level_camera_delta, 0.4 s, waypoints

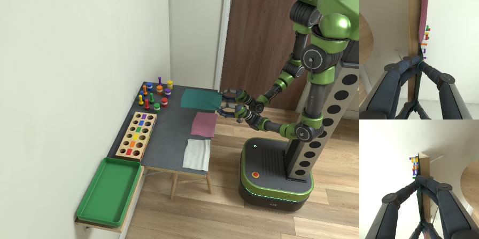R 269 1043 1325, -98 1 19, 1 100 0, 0, tips 0 -6 145, 12 2 147, -12 6 147. L 242 1043 1182, -98 2 20, -2 -100 0, 0, tips 0 5 146, 12 -6 148, -12 -3 146. Base. Camera 1045, 0 69 72, 100 0 0

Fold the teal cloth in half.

R519472496496500480500t500530480i500477486m500476487 L517473496497499481500t500468479i500528484m500523486
